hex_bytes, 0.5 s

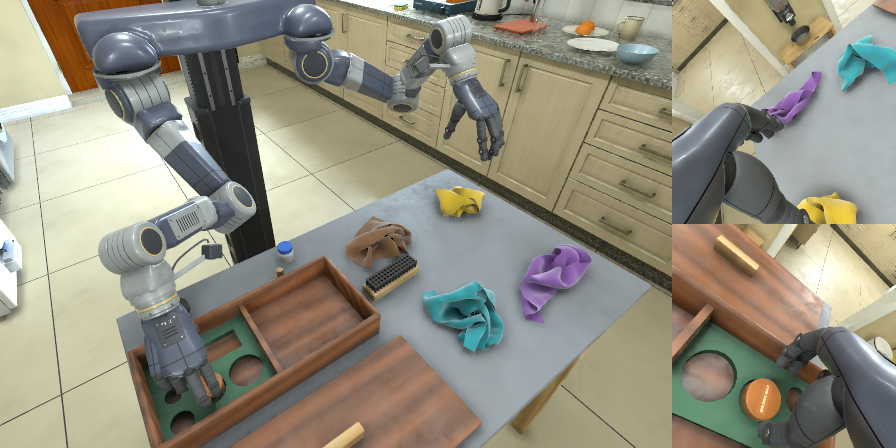R -236 582 309, 0 100 0, 53 0 -85, 59, tips 15 10 124, 24 83 125, 6 84 125, -10 40 66, -21 39 60. L 286 425 772, 0 100 0, -53 0 85, 96, tips 15 12 123, 21 -106 124, 4 -106 125, -13 -107 122, -28 -104 102. Base. Camera 654, -2 65 76, 100 3 0

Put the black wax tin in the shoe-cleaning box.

8017FD6D0800800800640800800800800800800800800800800800800800800800800800800800800800000800800800800800800800800800800800800800800800800800800
